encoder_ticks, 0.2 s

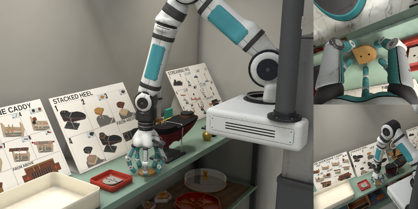R joints -19 41 123 1 16 2, 446 133 24, 0 0 -100, 96 27 0, 74, tips 0 -45 147, 43 -14 147, 27 37 147, -27 37 147, -43 -14 146. Torso joints 748. Camera -387 1242 601, 56 -79 -24, -81 -58 0
1835,2514,3453,2059,2224,2069,74,0,-45,147,43,-14,147,27,37,147,-27,37,147,-43,-14,146,748

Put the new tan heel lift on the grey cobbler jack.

1835,2532,3447,2060,2212,2068,62,0,-38,147,35,-11,147,23,31,147,-22,30,147,-36,-12,146,748
